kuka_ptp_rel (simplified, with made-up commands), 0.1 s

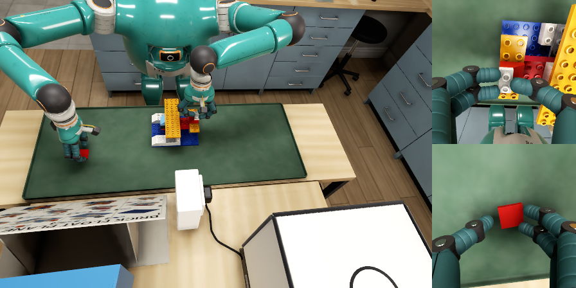R joints 114 79 -77 95 -80 91 -128, 545 -296 27, -1 -2 -100, 99 -17 -1, 34, tips 0 -22 146, 12 32 148, -12 26 147. L joints 139 57 -91 101 -66 85 -19, 481 73 89, -1 -1 -100, -1 -100 1, 10, tips 0 15 129, 12 -11 130, -12 -12 130. Torso joints 357. Base. Camera 1027 -30 778, -52 18 -83, 15 98 12

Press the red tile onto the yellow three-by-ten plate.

R: PTP_REL {A1 0.53, A2 0.11, A3 0.36, A4 -0.16, A5 0.30, A6 0.81, A7 -0.06}
R: GRIP(29.3)
R: SET_index({index_x 0.0, index_y -2.4, index_z -0.9})
R: SET_middle({middle_x 0.0, middle_y -1.0, middle_z 0.1})
L: PTP_REL {A1 0.24, A2 0.10, A3 0.19, A4 -0.06, A5 0.23, A6 0.32, A7 -0.02}
L: GRIP(0.0)
